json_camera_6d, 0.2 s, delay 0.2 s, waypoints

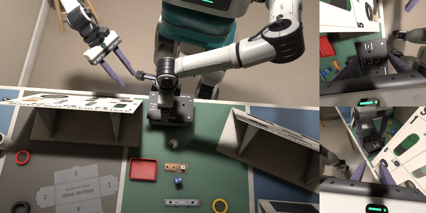R -121 -105 1008, 53 68 50, -65 71 -28, 50. L 23 -5 1008, 0 37 93, 8 -93 37, 111. Base. Camera 1023, 0 -37 -93
{"right": {"position": [-0.121, -0.105, 1.008], "rotation": [0.545, 0.176, -0.820, -0.647, 0.710, -0.278], "gripper": 0.050}, "left": {"position": [0.023, -0.005, 1.008], "rotation": [-0.996, -0.077, 0.034, 0.084, -0.926, 0.367], "gripper": 0.111}, "base": [0.000, 0.000, 0.000]}

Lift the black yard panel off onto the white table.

{"right": {"position": [-0.120, -0.106, 1.007], "rotation": [0.542, 0.181, -0.821, -0.654, 0.705, -0.276], "gripper": 0.050}, "left": {"position": [0.028, 0.004, 1.005], "rotation": [-0.997, -0.073, 0.030, 0.079, -0.927, 0.368], "gripper": 0.101}, "base": [0.000, 0.000, 0.000]}
